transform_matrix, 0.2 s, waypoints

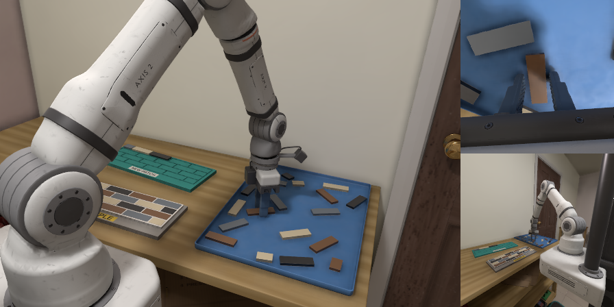R 535 -163 20, 1 0 -100, -82 -57 0, 31. Base. Camera -263 -399 549, 84 34 -42, 39 -92 4
matrix: 0.571 -0.821 0.007 0.535 -0.821 -0.571 -0.005 -0.163 0.008 -0.003 -1.000 0.020; gripper: 0.031
base: 0.000 0.000 0.000

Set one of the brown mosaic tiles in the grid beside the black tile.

matrix: 0.568 -0.823 0.006 0.535 -0.823 -0.568 -0.006 -0.163 0.008 -0.002 -1.000 0.020; gripper: 0.000
base: 0.000 0.000 0.001
